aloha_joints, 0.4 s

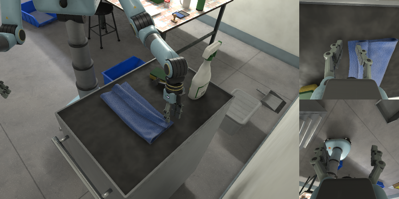R joints 30 0 86 0 -115 0, 516 -241 950, 0 0 -100, 0 -100 0, 104. L joints 55 29 39 17 -85 21, 621 550 988, 20 6 -98, 68 -73 9, 36. Torso joints 554. Camera 1144 423 1665, -67 4 -74, -2 100 7
[0.956, 0.505, 0.684, 0.305, -1.478, 0.371, 0.35, 0.518, 0.000, 1.504, 0.001, -2.012, 0.000, 1.00, 0.554]

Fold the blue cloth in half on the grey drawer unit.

[0.948, 0.535, 0.797, 0.331, -1.598, 0.386, 0.74, 0.518, 0.000, 1.504, 0.000, -2.012, 0.000, 1.00, 0.554]
